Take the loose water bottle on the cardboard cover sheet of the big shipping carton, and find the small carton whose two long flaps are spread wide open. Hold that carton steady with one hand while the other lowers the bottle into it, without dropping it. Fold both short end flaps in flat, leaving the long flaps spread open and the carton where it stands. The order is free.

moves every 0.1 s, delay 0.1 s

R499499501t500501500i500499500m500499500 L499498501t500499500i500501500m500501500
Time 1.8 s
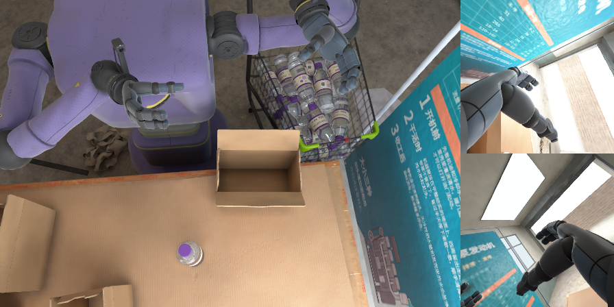C570 R469629324598486485480459411083t517489604i526592607m507592607e371672318 L540621335466492406415459534083t517511604i526408607m507408607e573673408

R498502498501500501500t500511501i500488500m500488500 L501501501498502497500t500489501i500512500m500512500
R497507493501499503500 L504505500496505491500
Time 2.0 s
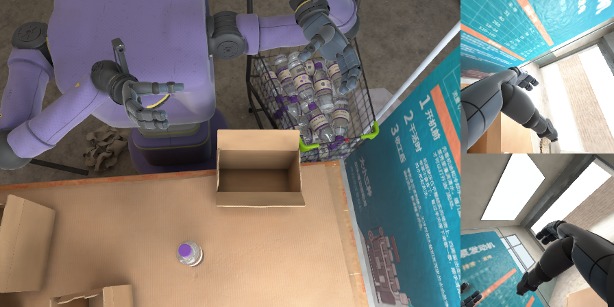C570 R469630324598487485480459411083t517490604i526591607m507591607e371672318 L540621335466492406415459534083t517510604i526409607m507409607e573673408

R496512488502499505500t500508501i500489500m500489500 L508511498493508485500t500485501i500511500m500511500
R495516484503499506500t500505500i500496500m500496500 L512514496491511480500t500487500i500511500m500511500
